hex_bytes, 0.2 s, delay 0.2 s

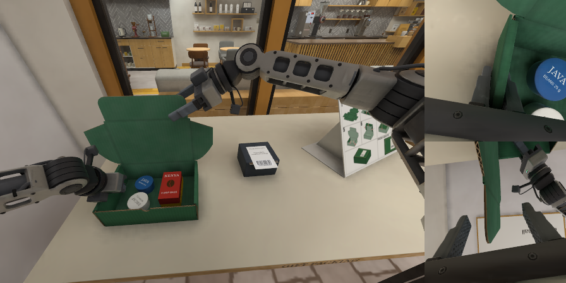R -96 178 392, -86 51 0, 8 14 -99, 75. L -301 428 320, -4 87 50, 100 0 7, 13. Base. Head -18 37. Camera 454, 0 60 80, 100 0 0

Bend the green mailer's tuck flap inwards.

8047FF7FC800800800ADB800800800800800800E0A800800800800800
